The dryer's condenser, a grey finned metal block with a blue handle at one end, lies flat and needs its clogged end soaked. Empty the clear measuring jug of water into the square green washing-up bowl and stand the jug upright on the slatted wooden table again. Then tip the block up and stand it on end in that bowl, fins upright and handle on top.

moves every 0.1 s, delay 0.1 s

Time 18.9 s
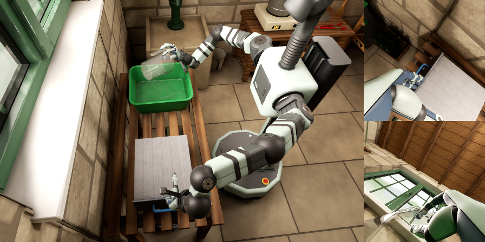C555 R473688485415488449518402493023t511520604i517540600m505572607r489553602e553693540 L488693313476545586522416550081t513510603i518411604m503411605r489410602e560648326

hold
Ri500501501m499467487
hold
hold
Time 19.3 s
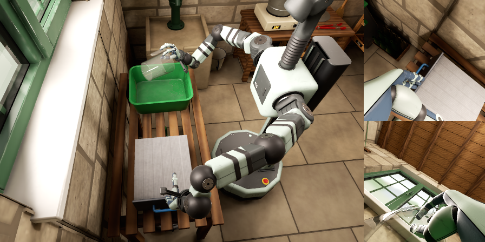C555 R473688485415488449518402493023t512520604i517539600m505572607r489553602e553693540 L488693313476545586522416550081t513510603i518411604m503411605r489410602e560648326

hold
hold
hold
hold
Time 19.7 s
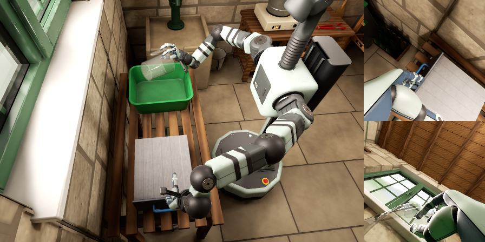C555 R473688485415488449518402493023t512520604i517540601m504572607r489553602e553693540 L488693313476545586522416550081t513510603i518411604m503411605r489410602e560648326

hold
hold
hold
hold
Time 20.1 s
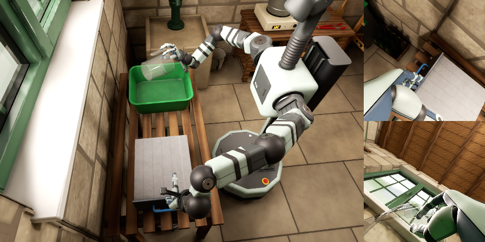C555 R473688485415488449518402493023t512520604i517540601m504572607r489553602e553693540 L488693313476545586522416550081t513510603i518411604m503411605r489410602e560648326

hold
hold
hold
Rt501533486i500500499m500468487
